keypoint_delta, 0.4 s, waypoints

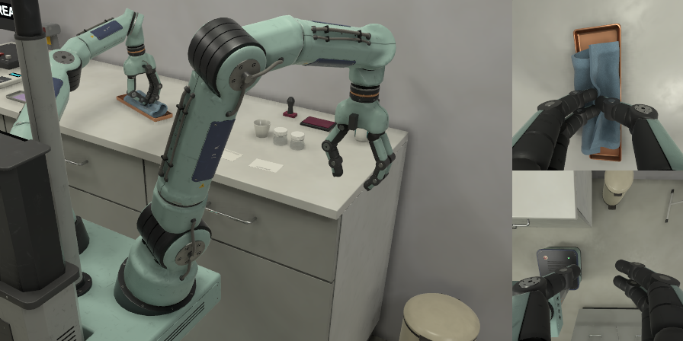R 230 584 1107, 0 100 0, 83 0 -55, 58, tips 0 -41 177, 15 39 178, -15 39 178. L -376 730 1915, 10 99 9, -76 13 -63, 0, tips 0 7 173, 15 -9 176, -15 -8 176. Camera 766, 1 46 89, 100 -2 0

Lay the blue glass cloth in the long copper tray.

R500500500496500502504500497t500500500i500500500m500500500 L494485495t500486493i500513495m500511495
